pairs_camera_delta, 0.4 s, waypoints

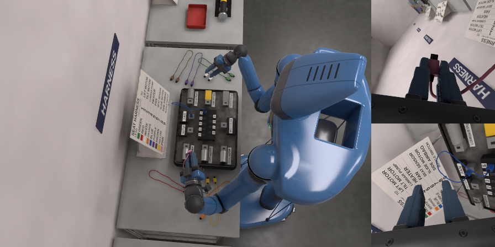R 135 -285 1907, -69 41 60, 71 56 43, 28. L 22 141 1474, -6 -81 59, -80 39 45, 17. Base. Camera 1986, -4 -40 -91

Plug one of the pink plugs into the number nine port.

R: position x=+0 y=+0 z=+0 | L: position x=+26 y=+20 z=+118 rotation rx=+6.3 ry=+17.3 rz=-12.6 grip=-17 | base forward=+0 left=+0 turn_left=+0.0
